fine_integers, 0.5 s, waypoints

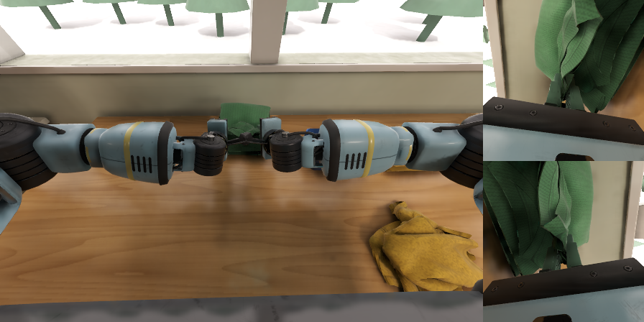R 652 -78 68, 90 15 -42, 41 7 91, 10. L 648 47 70, 91 -9 -41, -40 3 -91, 10. Base. Head -1 50. Camera 218 -2 417, 65 -2 -76, -2 -100 0
65175,-7756,6778,14037,16668,10689,1036,64848,4678,6951,-14530,15912,-10386,950,0,0,0,-236,8663

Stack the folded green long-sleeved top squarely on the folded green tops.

65544,-7770,6685,13734,17112,10825,528,64660,4632,6952,-14810,15650,-10134,487,0,7,2,-236,8663
